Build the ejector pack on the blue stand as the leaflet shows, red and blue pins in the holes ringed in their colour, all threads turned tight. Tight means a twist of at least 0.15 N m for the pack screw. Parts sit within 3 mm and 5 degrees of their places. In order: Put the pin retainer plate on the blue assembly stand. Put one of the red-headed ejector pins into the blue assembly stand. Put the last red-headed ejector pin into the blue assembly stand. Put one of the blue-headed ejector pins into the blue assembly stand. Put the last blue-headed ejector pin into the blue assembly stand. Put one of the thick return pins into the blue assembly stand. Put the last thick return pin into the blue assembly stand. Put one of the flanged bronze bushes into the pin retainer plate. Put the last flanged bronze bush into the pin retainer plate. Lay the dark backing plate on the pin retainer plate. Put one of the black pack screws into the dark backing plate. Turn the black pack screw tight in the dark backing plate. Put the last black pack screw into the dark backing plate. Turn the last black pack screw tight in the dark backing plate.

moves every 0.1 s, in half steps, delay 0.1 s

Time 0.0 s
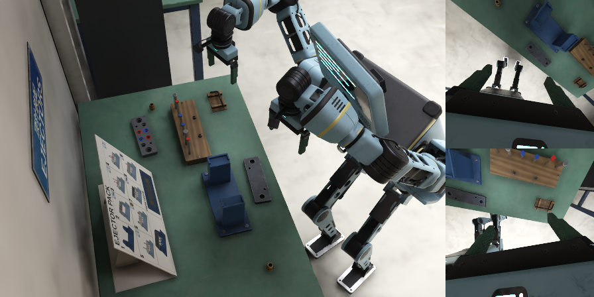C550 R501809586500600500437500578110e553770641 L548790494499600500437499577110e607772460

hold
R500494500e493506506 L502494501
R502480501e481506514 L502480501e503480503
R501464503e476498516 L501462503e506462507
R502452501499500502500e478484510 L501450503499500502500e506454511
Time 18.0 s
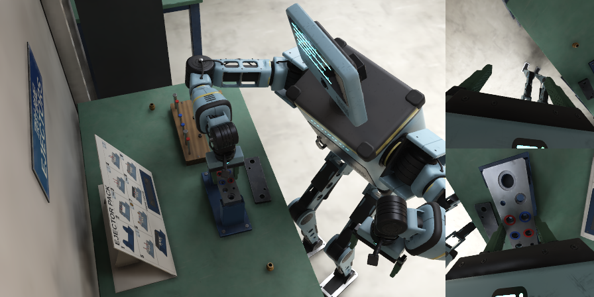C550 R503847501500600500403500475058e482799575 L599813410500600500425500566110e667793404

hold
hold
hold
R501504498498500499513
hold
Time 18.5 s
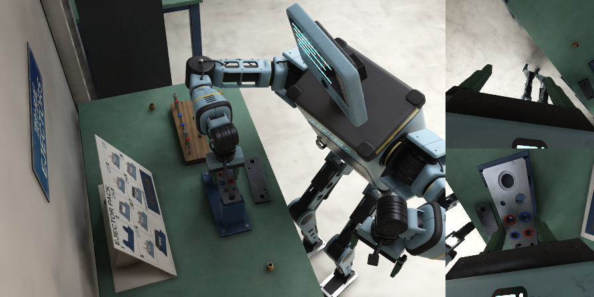C550 R503848501500600501403500475058e482799575 L599813410500600500425500566110e667793404

hold
hold
hold
hold
R498474504500502500500
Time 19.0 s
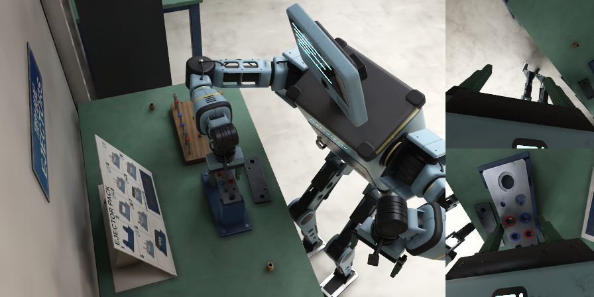C550 R503849501500600500403500475071e482799575 L599813409500600500425500566110e667793404

R494450508500508500460
R478444532500526500460
R460456559500546500463
R446474577500558500500e505488582
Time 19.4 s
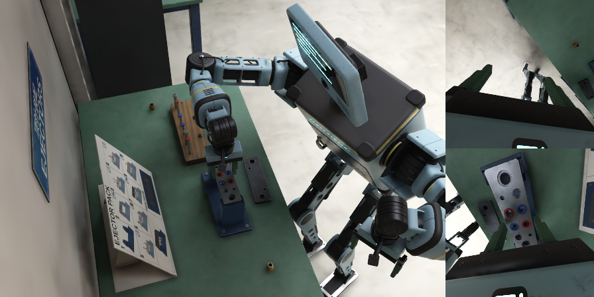C550 R501840504500600500401500484050e483796578 L599813409500600500425500566110e667793404

R441490584500562500500e509494588
R442498586502560501500
R441500588502560501500
R440502587500560500500
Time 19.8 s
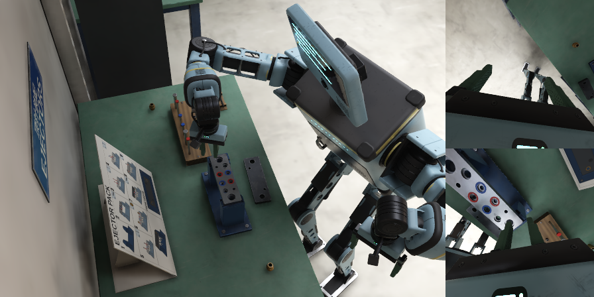C550 R489837521500600500404500528031e484795597 L599813410500600500425500566110e667793404

R440502586500560500500
R440506586500560500500
R445512579502556501500e526512563
R462526555502542501500e520506541
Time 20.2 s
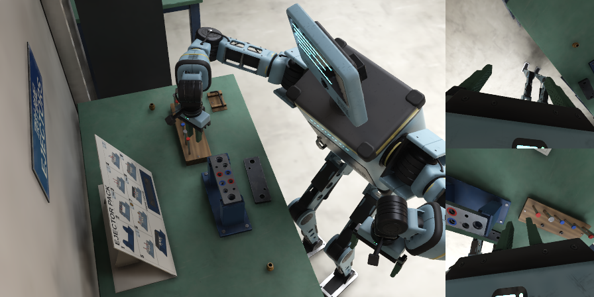C550 R476838540500600499426501568027e489799614 L599813410500600500425500566110e667793404

R479536528500526500500
R494526510500512500500
R499510502
hold
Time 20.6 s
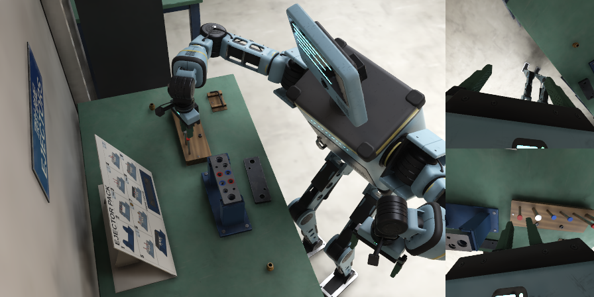C550 R470844548501600500443501582027e492801621 L599813410500600500425500566110e667793404

hold
R500518500
R502534501
R502536501
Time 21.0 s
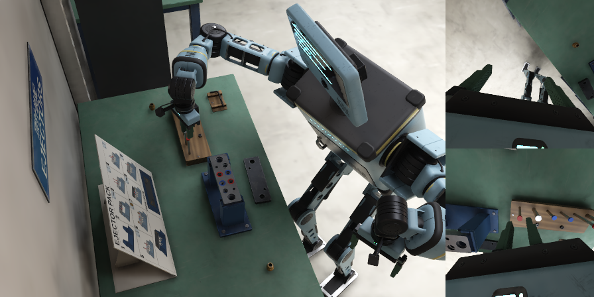C550 R470845548500600500443500582027e492802621 L599813409500600500425500566110e667793404

R500526500
R500514500
hold
hold
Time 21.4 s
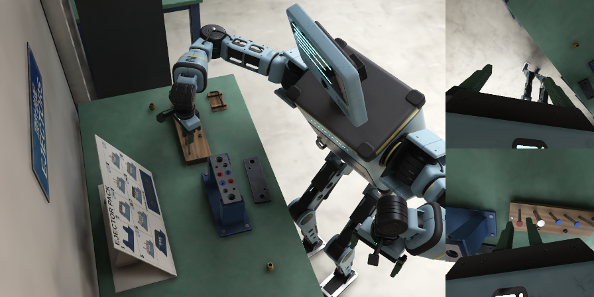C550 R470851548500600500443500582027e492803622 L599813410500600500425500566110e667793404

R500500500500500500473
hold
hold
hold
